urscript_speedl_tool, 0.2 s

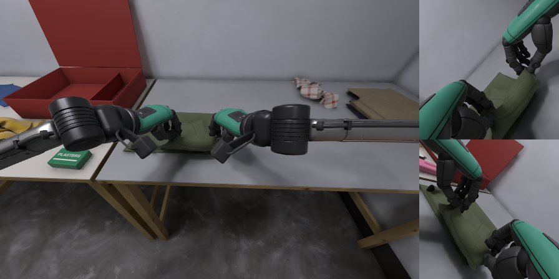R 26 307 304, -16 95 26, -46 -30 83, 0, tips 15 48 120, 24 60 126, 5 59 126, -13 51 122, -28 53 109. L -101 300 311, 15 95 27, -47 31 -82, 0, tips 14 -50 119, 22 -60 126, 4 -58 126, -13 -50 122, -27 -52 110. Base. Head 0 27. Camera 383, 0 71 71, 100 0 0

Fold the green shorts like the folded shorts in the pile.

speedl(in_tool([-0.042, 0.108, -0.085, 0.00, 0.00, 0.00]), a=5) # right
rq_move(255) # right
set_thumb([0.000, 0.000, 0.000]) # right
set_index([0.000, 0.000, 0.000]) # right
set_middle([0.000, 0.000, 0.000]) # right
set_ring([0.000, 0.000, 0.000]) # right
set_little([0.000, 0.000, 0.000]) # right
speedl(in_tool([-0.041, -0.099, -0.089, -0.01, 0.01, 0.02]), a=5) # left
rq_move(255) # left
set_thumb([0.000, 0.000, 0.000]) # left
set_index([0.000, 0.000, 0.000]) # left
set_middle([0.000, 0.000, 0.000]) # left
set_ring([0.000, 0.000, 0.000]) # left
set_little([0.000, 0.000, 0.000]) # left
set_base([0.000, 0.000, 0.00])
set_head([0.00, 0.00])
